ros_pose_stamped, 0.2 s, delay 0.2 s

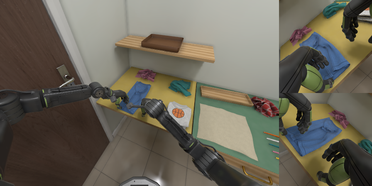R 493 -23 73, 8 14 -99, 100 -3 7, 35, tips 15 22 124, 21 71 125, 4 72 125, -13 72 122, -28 73 109. L 549 100 71, -5 -15 -99, -75 65 -6, 34, tips 15 -22 124, 21 -72 125, 4 -71 125, -12 -72 121, -28 -74 109. Base. Head 0 44. Camera 105 1 601, 72 -1 -69, -1 -100 0
right_pose: {position: {x: 0.4932, y: -0.0234, z: 0.0730}, orientation: {x: -0.714, y: -0.696, z: -0.077, w: 0.023}}
right_gripper: {position: 0.0349}
right_thumb: {thumb_x: 0.0154, thumb_y: 0.0217, thumb_z: 0.1241}
right_index: {index_x: 0.0208, index_y: 0.0714, index_z: 0.1255}
right_middle: {middle_x: 0.0044, middle_y: 0.0719, middle_z: 0.1251}
right_ring: {ring_x: -0.0127, ring_y: 0.0717, ring_z: 0.1217}
right_little: {little_x: -0.0279, little_y: 0.0734, little_z: 0.1095}
left_pose: {position: {x: 0.5488, y: 0.1003, z: 0.0709}, orientation: {x: 0.412, y: -0.908, z: 0.058, w: 0.053}}
left_gripper: {position: 0.0344}
left_thumb: {thumb_x: 0.0150, thumb_y: -0.0220, thumb_z: 0.1242}
left_index: {index_x: 0.0208, index_y: -0.0716, index_z: 0.1253}
left_middle: {middle_x: 0.0040, middle_y: -0.0713, middle_z: 0.1255}
left_ring: {ring_x: -0.0120, ring_y: -0.0723, ring_z: 0.1212}
left_little: {little_x: -0.0276, little_y: -0.0737, little_z: 0.1093}
base: {forward: 0.0000, left: 0.0000, turn_left: 0.000}
head: {pan: -0.007, tilt: 0.762}

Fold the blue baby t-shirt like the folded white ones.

right_pose: {position: {x: 0.5283, y: 0.0348, z: 0.0618}, orientation: {x: -0.708, y: -0.700, z: -0.090, w: 0.029}}
right_gripper: {position: 0.0351}
right_thumb: {thumb_x: 0.0155, thumb_y: 0.0218, thumb_z: 0.1242}
right_index: {index_x: 0.0214, index_y: 0.0719, index_z: 0.1257}
right_middle: {middle_x: 0.0043, middle_y: 0.0723, middle_z: 0.1254}
right_ring: {ring_x: -0.0123, ring_y: 0.0715, ring_z: 0.1218}
right_little: {little_x: -0.0279, little_y: 0.0736, little_z: 0.1095}
left_pose: {position: {x: 0.5725, y: 0.1334, z: 0.0606}, orientation: {x: 0.360, y: -0.928, z: 0.070, w: 0.066}}
left_gripper: {position: 0.0345}
left_thumb: {thumb_x: 0.0152, thumb_y: -0.0218, thumb_z: 0.1241}
left_little: {little_x: -0.0276, little_y: -0.0738, little_z: 0.1093}
base: {forward: 0.0002, left: 0.0000, turn_left: 0.000}
head: {pan: -0.008, tilt: 0.762}
